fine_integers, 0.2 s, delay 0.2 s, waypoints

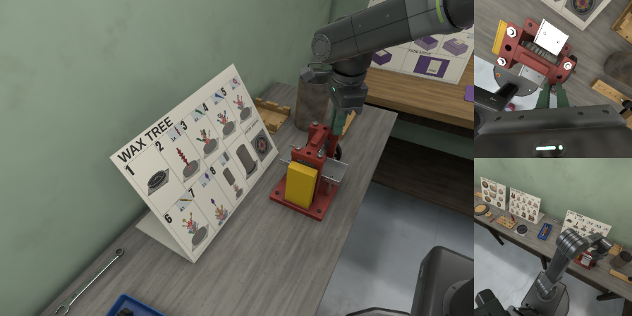R 444 -235 179, -1 0 -100, 58 -82 -1, 12. Camera 326 355 626, 42 -59 -69, -84 -54 -5
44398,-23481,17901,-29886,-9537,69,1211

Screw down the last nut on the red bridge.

44429,-23473,18004,-29909,-9589,32,2010
